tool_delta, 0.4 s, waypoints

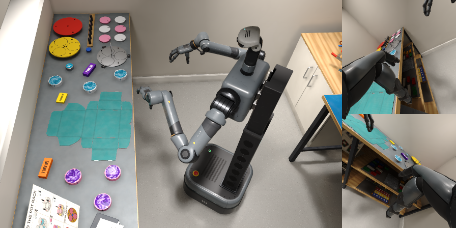R 134 1459 1596, -20 98 -2, -98 -20 -7, 96, tips 17 -13 122, 29 106 123, 6 107 125, -18 107 121. L -66 1462 1253, -9 98 18, 41 20 -89, 96, tips 17 13 122, 29 -106 123, 6 -107 125, -18 -107 121. Base. Camera 2408, 4 79 62, 100 -5 0

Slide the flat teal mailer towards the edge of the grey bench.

R498503504501501500500 L497497505499500500500 B587504553
